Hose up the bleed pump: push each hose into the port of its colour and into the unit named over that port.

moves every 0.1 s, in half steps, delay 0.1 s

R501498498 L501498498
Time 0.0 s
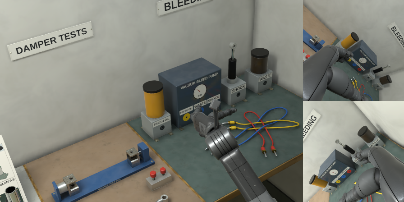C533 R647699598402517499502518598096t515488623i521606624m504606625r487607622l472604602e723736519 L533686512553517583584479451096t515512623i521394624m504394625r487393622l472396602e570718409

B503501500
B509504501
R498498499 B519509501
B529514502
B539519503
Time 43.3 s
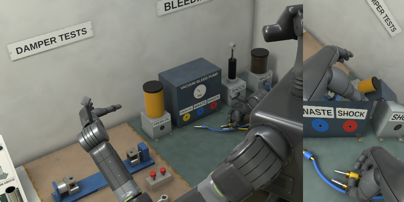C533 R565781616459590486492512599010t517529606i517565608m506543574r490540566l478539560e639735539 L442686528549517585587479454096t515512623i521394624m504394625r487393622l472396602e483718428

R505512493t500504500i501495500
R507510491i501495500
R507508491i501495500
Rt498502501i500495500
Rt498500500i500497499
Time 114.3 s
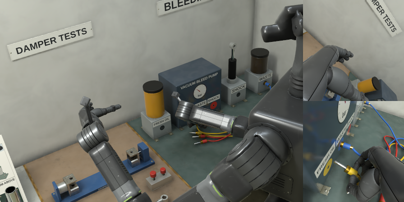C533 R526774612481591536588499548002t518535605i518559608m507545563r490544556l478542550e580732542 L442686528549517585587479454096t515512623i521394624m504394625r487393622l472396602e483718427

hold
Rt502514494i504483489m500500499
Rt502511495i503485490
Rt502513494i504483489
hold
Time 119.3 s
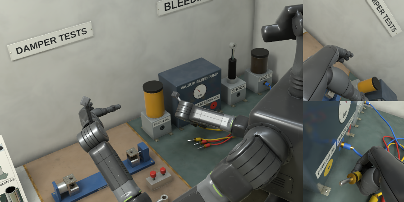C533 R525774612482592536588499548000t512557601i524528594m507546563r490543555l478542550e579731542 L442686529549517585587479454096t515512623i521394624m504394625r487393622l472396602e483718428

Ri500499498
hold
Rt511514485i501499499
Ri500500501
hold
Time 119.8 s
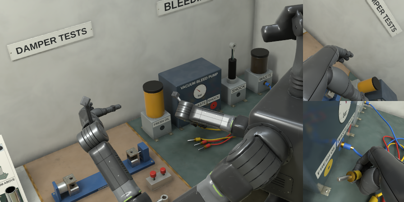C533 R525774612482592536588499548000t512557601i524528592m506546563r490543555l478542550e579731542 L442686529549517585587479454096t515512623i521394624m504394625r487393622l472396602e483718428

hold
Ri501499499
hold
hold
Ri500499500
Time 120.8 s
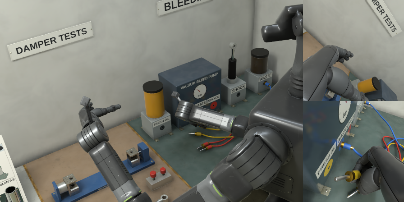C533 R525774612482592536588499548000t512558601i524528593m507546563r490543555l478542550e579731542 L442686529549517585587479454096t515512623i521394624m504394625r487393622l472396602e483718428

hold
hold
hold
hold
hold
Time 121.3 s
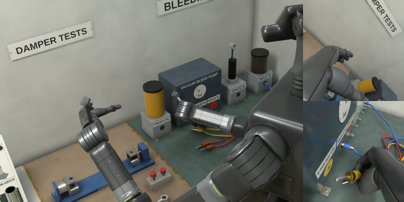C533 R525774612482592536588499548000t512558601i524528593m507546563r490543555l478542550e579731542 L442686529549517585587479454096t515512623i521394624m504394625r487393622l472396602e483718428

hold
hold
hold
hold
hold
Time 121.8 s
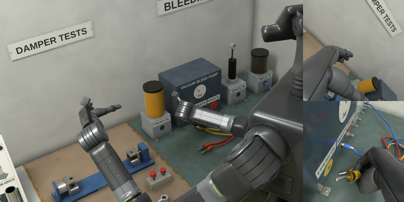C533 R525774612482592536588499548000t512558600i524528593m507546563r490543555l478542550e579731542 L442686529549517585587479454096t515512623i521394624m504394625r487393622l472396602e483718428

hold
hold
hold
hold
hold
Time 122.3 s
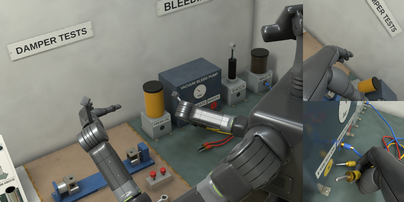C533 R525774612482592536588499548000t512558600i524528593m507546563r490543555l478542550e579731542 L442686529549517585587479454096t515512623i521394624m504394625r487393622l472396602e483718428

hold
hold
hold
hold
hold
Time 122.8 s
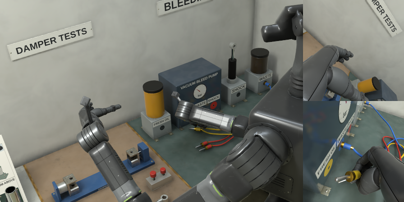C533 R525774612482592536588499548000t512558600i524528593m507546563r490543555l478542550e579731542 L442686529549517585587479454096t515512623i521394624m504394625r487393622l472396602e483718428

hold
hold
hold
hold
hold
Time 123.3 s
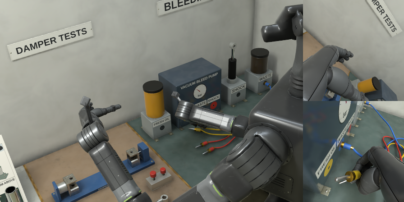C533 R525774612482592536588499548000t512558600i524528593m507546563r490543555l478542550e579731542 L442686529549517585587479454096t515512623i521394624m504394625r487393622l472396602e483718428

hold
hold
hold
hold
hold
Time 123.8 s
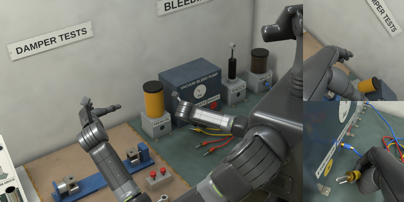C533 R525774612482592536588499548000t512558600i524528593m507546563r490543555l478542550e579731542 L442686529549517585587479454096t515512623i521394624m504394625r487393622l472396602e483718428

hold
hold
hold
hold
hold
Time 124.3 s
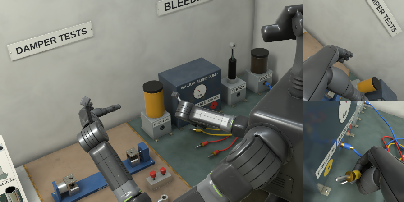C533 R525774612482592536588499548000t512558600i524528593m507546563r490543555l478542550e579731542 L442686529549517585587479454096t515512623i521394624m504394625r487393622l472396602e483718428

hold
hold
hold
hold
hold
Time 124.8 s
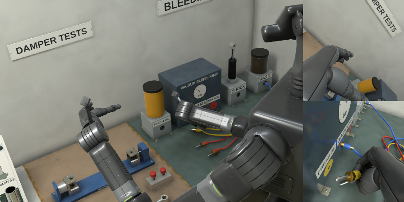C533 R525774612482592536588499548000t512558600i524528593m507546563r490543555l478542550e579731542 L442686529549517585587479454096t515512623i521394624m504394625r487393622l472396602e483718428

hold
hold
hold
hold
hold
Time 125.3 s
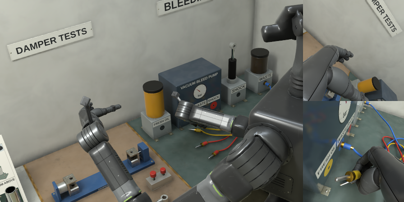C533 R525774612482592536588499548000t512558600i524528593m507546563r490543555l478542550e579731542 L442686529549517585587479454096t515512623i521394624m504394625r487393622l472396602e483718428

hold
hold
hold
hold
hold
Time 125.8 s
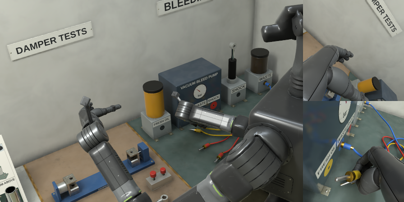C533 R525774612482592536588499548000t512558600i524528593m507546563r490543555l478542550e579731542 L442686529549517585587479454096t515512623i521394624m504394625r487393622l472396602e483718428

hold
hold
hold
hold
hold
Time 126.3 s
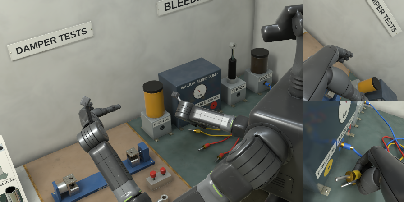C533 R525774612482592536588499548000t512558600i524528593m507546563r490543555l478542550e579731542 L442686529549517585587479454096t515512623i521394624m504394625r487393622l472396602e483718428

hold
hold
hold
hold
hold
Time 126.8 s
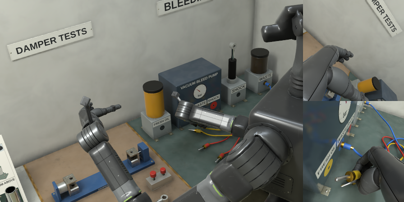C533 R525774612482592536588499548000t512558600i524528593m507546563r490543555l478542550e579731542 L442686529549517585587479454096t515512623i521394624m504394625r487393622l472396602e483718428

hold
hold
hold
hold
hold
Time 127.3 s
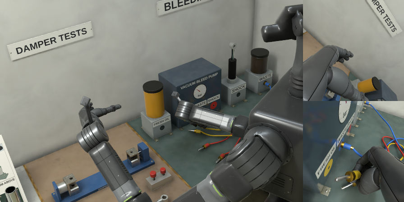C533 R525774612482592536588499548000t512558600i524528593m507546563r490543555l478542550e579731542 L442686529549517585587479454096t515512623i521394624m504394625r487393622l472396602e483718428

hold
hold
hold
hold
hold
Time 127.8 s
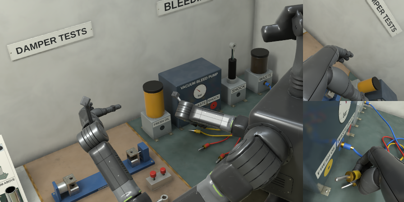C533 R525774612482592536588499548000t512558600i524528593m507546563r490543555l478542550e579731542 L442686529549517585587479454096t515512623i521394624m504394625r487393622l472396602e483718428

hold
hold
hold
hold
hold
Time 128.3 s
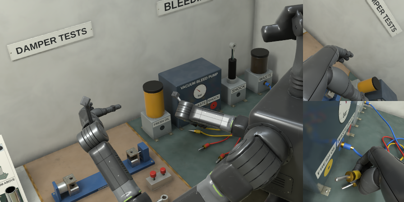C533 R525774612482592536588499548000t512558600i524528593m507546563r490543555l478542550e579731542 L442686529549517585587479454096t515512623i521394624m504394625r487393622l472396602e483718428

hold
hold
hold
hold
hold
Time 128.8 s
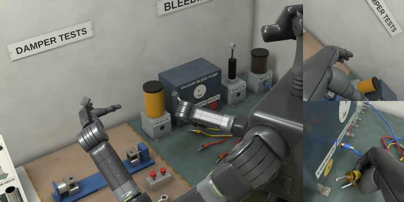C533 R525774612482592536588499548000t512558600i524528593m507546563r490543555l478542550e579731542 L442686529549517585587479454096t515512623i521394624m504394625r487393622l472396602e483718428

hold
hold
hold
hold
hold
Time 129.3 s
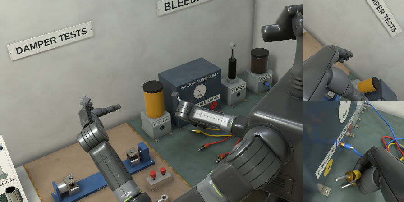C533 R525774612482592536588499548000t512558600i524528593m507546563r490543555l478542550e579731542 L442686529549517585587479454096t515512623i521394624m504394625r487393622l472396602e483718428

hold
hold
hold
hold
hold
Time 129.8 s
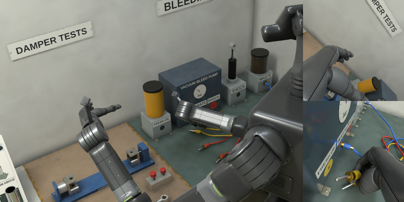C533 R525774612482592536588499548000t512558600i524528593m507546563r490543555l478542550e579731542 L442686529549517585587479454096t515512623i521394624m504394625r487393622l472396602e483718428

hold
hold
hold
hold
hold
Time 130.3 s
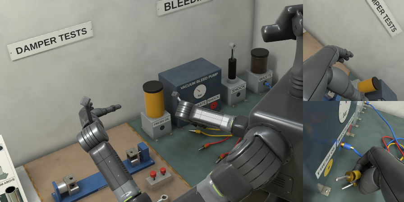C533 R525774612482592536588499548000t512558600i524528593m507546563r490543555l478542550e579731542 L442686529549517585587479454096t515512623i521394624m504394625r487393622l472396602e483718428

hold
hold
hold
hold
hold
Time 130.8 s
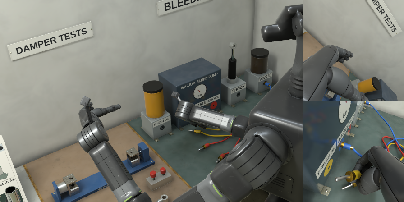C533 R525774612482592536588499548000t512558600i524528593m507546563r490543555l478542550e579731542 L442686529549517585587479454096t515512623i521394624m504394625r487393622l472396602e483718428

hold
hold
hold
hold
hold
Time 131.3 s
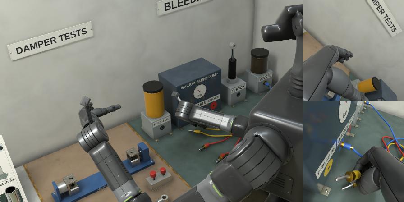C533 R525774612482592536588499548000t512558600i524528593m507546563r490543555l478542550e579731542 L442686529549517585587479454096t515512623i521394624m504394625r487393622l472396602e483718428

hold
hold
hold
hold
hold
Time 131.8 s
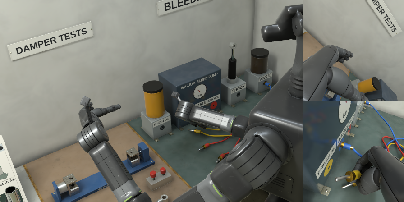C533 R525774612482592536588499548000t512558600i524528593m507546563r490543555l478542550e579731542 L442686529549517585587479454096t515512623i521394624m504394625r487393622l472396602e483718428

hold
hold
hold
hold
hold
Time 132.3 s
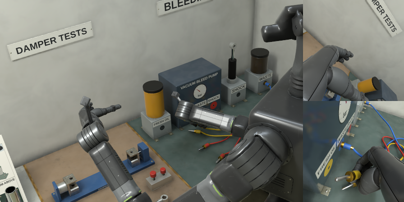C533 R525774612482592536588499548000t512558600i524528593m507546563r490543555l478542550e579731542 L442686529549517585587479454096t515512623i521394624m504394625r487393622l472396602e483718428

hold
hold
hold
hold
hold
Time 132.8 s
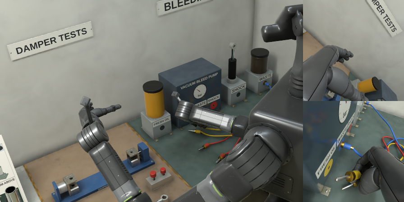C533 R525774612482592536588499548000t512558600i524528593m507546563r490543555l478542550e579731542 L442686529549517585587479454096t515512623i521394624m504394625r487393622l472396602e483718428

hold
hold
hold
hold
hold
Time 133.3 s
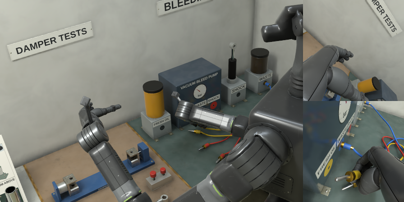C533 R525774612482592536588499548000t512558600i524528593m507546563r490543555l478542550e579731542 L442686529549517585587479454096t515512623i521394624m504394625r487393622l472396602e483718428

hold
hold
hold
hold
hold
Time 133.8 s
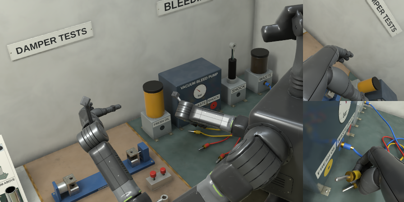C533 R525774612482592536588499548000t512558600i524528593m507546563r490543555l478542550e579731542 L442686529549517585587479454096t515512623i521394624m504394625r487393622l472396602e483718428

hold
hold
hold
hold
hold
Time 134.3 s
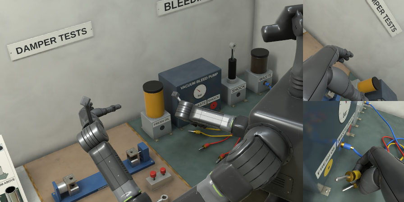C533 R525774612482592536588499548000t512558600i524528593m507546563r490543555l478542550e579731542 L442686529549517585587479454096t515512623i521394624m504394625r487393622l472396602e483718428

hold
hold
hold
hold
hold
